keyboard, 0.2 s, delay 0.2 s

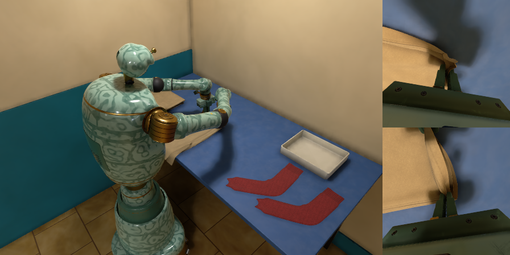R 152 937 1269, -1 100 8, 76 -4 65, 5. L 68 934 1371, 7 100 -4, 86 -4 51, 8. Base. Camera 1778, -2 61 80, 100 4 0

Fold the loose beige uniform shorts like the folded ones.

R> x5 L> x4 B 2 0 0.0
